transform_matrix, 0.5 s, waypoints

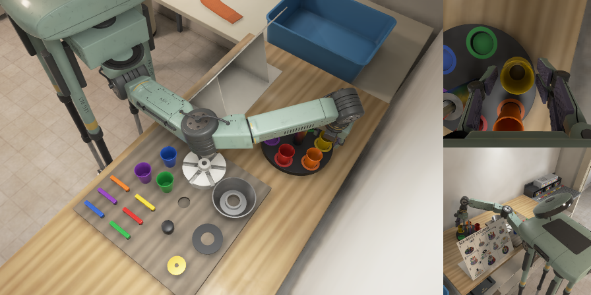R 760 366 950, -11 30 -95, 94 34 0, 60. Base. Camera 958 -302 1826, -37 37 -85, 67 74 4
matrix: -0.326 0.939 -0.111 0.760 0.891 0.344 0.295 0.366 0.315 -0.002 -0.949 0.950; gripper: 0.060
base: 0.000 0.000 0.000

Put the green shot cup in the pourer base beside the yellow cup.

matrix: -0.258 0.962 -0.089 0.769 0.913 0.272 0.302 0.336 0.315 -0.003 -0.949 0.991; gripper: 0.066
